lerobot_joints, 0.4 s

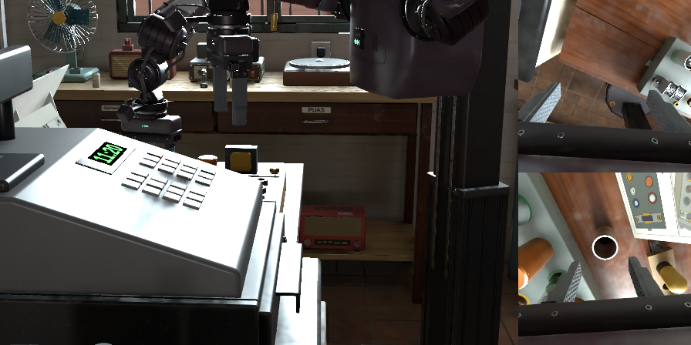R joints 102 6 -123 67 -65 24 100, 572 -53 121, -2 0 -100, 80 -60 -1, 60. L joints -35 142 34 96 -70 38 134, 508 301 313, 0 0 -100, -2 -100 0, 110. Torso joints 807. Base. Camera 852 1579 561, -28 -92 -26, -96 29 0
{"right_j1.pos": 101.7, "right_j2.pos": 5.8, "right_j3.pos": -123.3, "right_j4.pos": 66.6, "right_j5.pos": -64.6, "right_j6.pos": 23.7, "right_j7.pos": 99.7, "right_grip.pos": 54, "left_j1.pos": -35.0, "left_j2.pos": 142.4, "left_j3.pos": 33.9, "left_j4.pos": 96.4, "left_j5.pos": -69.8, "left_j6.pos": 38.2, "left_j7.pos": 133.6, "left_grip.pos": 100, "t1.pos": 806.6, "forward.pos": 0.0, "left.pos": 0.0, "turn_left.pos": 0.0}

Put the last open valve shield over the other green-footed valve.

{"right_j1.pos": 98.4, "right_j2.pos": 3.4, "right_j3.pos": -124.4, "right_j4.pos": 62.1, "right_j5.pos": -62.7, "right_j6.pos": 23.0, "right_j7.pos": 98.3, "right_grip.pos": 54, "left_j1.pos": -35.0, "left_j2.pos": 142.4, "left_j3.pos": 34.0, "left_j4.pos": 96.4, "left_j5.pos": -69.9, "left_j6.pos": 38.3, "left_j7.pos": 133.7, "left_grip.pos": 100, "t1.pos": 806.7, "forward.pos": 0.0, "left.pos": 0.0, "turn_left.pos": 0.0}
